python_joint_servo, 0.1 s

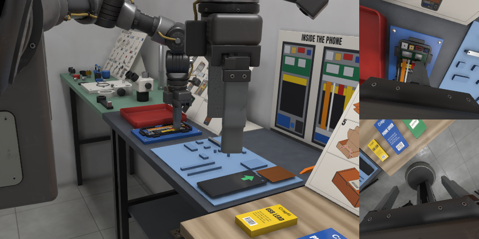R joints 162 5 -147 144 -16 23 -137, 319 -161 1061, 0 0 -100, -31 -95 0, 110. L joints 94 57 -118 76 -67 8 -63, 521 540 816, 0 0 -100, 13 -99 0, 0. Torso joints 699. Base. Camera 135 -508 1188, 34 89 -30, 94 -35 1
right.servo_j([2.822, 0.092, -2.557, 2.509, -0.271, 0.400, -2.389])
right.gripper.move(0.110)
left.servo_j([1.647, 0.991, -2.061, 1.320, -1.165, 0.143, -1.092])
left.gripper.move(0.000)
torso.move(0.699)
base.move(0.000, 0.000, 0.000)

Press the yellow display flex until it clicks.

right.servo_j([2.820, 0.092, -2.558, 2.507, -0.271, 0.401, -2.390])
left.servo_j([1.631, 0.988, -2.061, 1.317, -1.150, 0.137, -1.091])
